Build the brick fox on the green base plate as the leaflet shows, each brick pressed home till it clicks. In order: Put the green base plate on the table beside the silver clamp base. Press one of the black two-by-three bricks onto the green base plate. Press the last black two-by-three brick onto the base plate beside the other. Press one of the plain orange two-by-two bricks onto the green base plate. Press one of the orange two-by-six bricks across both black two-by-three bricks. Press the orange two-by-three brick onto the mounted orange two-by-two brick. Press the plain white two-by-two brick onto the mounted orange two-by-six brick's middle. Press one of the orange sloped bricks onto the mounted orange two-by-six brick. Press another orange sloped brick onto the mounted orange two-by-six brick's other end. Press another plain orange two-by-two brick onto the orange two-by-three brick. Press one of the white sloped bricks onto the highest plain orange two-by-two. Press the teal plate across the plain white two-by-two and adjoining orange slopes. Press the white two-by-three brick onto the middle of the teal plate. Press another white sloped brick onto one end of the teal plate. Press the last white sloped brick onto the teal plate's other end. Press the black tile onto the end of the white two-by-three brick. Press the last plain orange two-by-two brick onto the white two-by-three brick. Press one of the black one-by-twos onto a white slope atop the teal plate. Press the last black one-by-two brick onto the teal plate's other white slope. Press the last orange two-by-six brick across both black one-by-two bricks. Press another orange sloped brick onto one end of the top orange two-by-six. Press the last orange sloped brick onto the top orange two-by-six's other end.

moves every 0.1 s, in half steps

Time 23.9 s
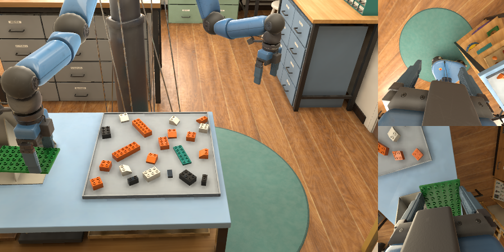C537 R410661429500600500497500400089e419605509 L586679575500600500426500433094e535645631

hold
L500500500
hold
B501500501
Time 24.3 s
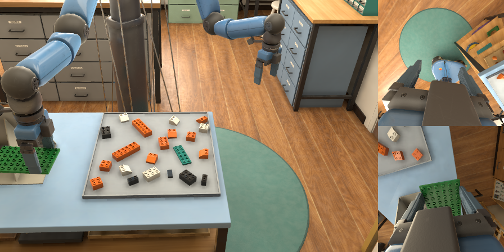C537 R410661429500600500497500400089e419605509 L586680574500600500426500433094e534645631

B504505501
B509514500
B515524499
B520532500
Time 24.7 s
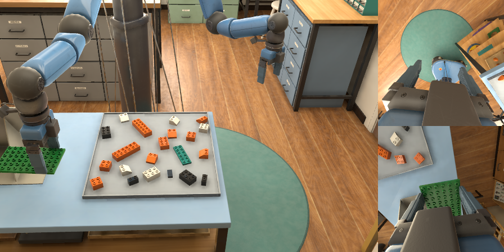C537 R416662430501600500496500400089e425605510 L591679575501600500426500433094e541645632

R511496502 B525539501
B528544500
B530547500
B530548500
